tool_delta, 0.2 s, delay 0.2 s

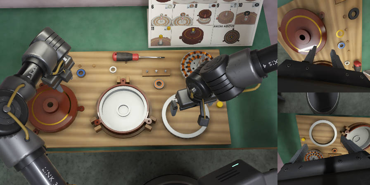R 163 901 308, 0 100 0, -96 0 -28, 110. L -260 978 423, 0 100 -1, 51 1 86, 47. Base. Camera 1088, 0 93 37, 100 0 0

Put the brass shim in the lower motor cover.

R500500500500500500500 L552557524500501530500
